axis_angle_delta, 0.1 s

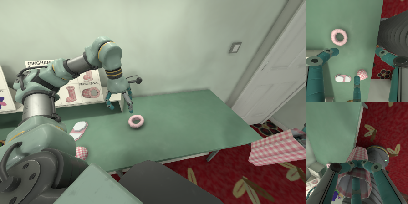R 520 -317 295, 10 38 -92, -90 -36 -25, 0, tips 0 -6 145, 3 3 145, -9 2 146. L 351 349 300, 1 -7 -100, -31 -95 6, 100, tips 0 58 147, 50 -29 147, -50 -29 146. Base. Head 30 40. Camera 99 42 631, 66 38 -65, 50 -87 0

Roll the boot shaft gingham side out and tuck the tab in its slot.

right position: 1.0 -5.3 -3.0; rotation: -0.60 -0.25 0.76 27.7; gripper: 2.2; thumb: 0.0 1.8 -1.2; index: -2.3 -1.5 -2.0; middle: 2.8 -1.3 -2.1
left position: -0.5 0.9 -0.9; rotation: 0.78 0.19 0.59 4.6; gripper: 10.0; thumb: 0.0 0.0 0.0; index: 0.0 0.0 0.0; middle: 0.0 0.0 0.1
base: 0.0 0.0 0.0
head: -0.1 0.1
